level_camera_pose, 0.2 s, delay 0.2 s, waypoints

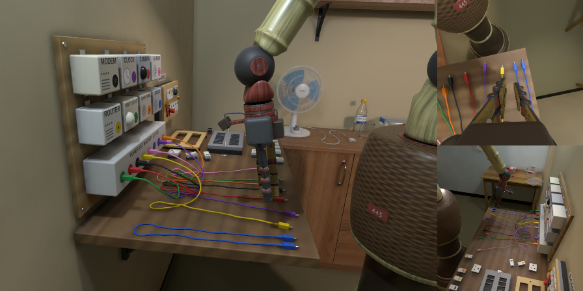R 126 299 597, 19 98 -5, -27 1 -96, 18. Base. Camera 405, 1 31 95, 100 -4 0
R532575399519598495473501404018 B500500500

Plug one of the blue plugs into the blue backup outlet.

R540586392520598498489501401018
